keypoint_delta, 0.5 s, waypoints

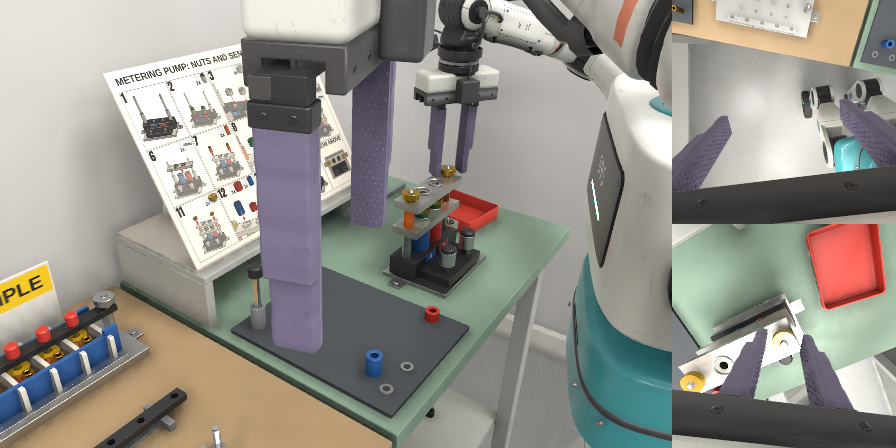R 196 385 940, 0 100 0, 95 0 33, 40. L 2 184 303, 0 100 0, 31 0 95, 128. Base. Camera 549, 0 47 88, 100 0 0

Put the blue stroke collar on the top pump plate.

R487471467502500493497500505 B500500500
